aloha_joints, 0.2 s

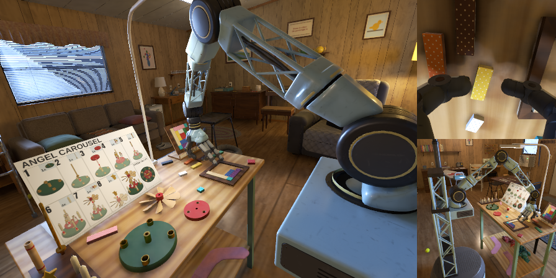R joints -1 49 -22 93 22 45 143, 747 -178 38, -5 0 -100, -99 -11 5, 38, tips 0 -32 158, 30 125 157, 0 29 160, -30 124 157. Torso joints 471. Base. Camera 91 484 493, 62 -71 -35, -77 -64 -7
[-0.013, 0.857, -0.377, 1.626, 0.386, 0.781, 2.500, 0.25, 0.000, -0.032, 0.158, 0.030, 0.125, 0.157, 0.000, 0.029, 0.160, -0.030, 0.124, 0.157, 0.471, 0.000, 0.000, 0.000]

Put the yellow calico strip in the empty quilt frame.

[-0.027, 0.886, -0.386, 1.611, 0.394, 0.793, 2.539, 0.19, 0.000, -0.027, 0.158, 0.030, 0.125, 0.157, 0.000, 0.024, 0.160, -0.030, 0.124, 0.157, 0.471, 0.000, 0.000, 0.000]
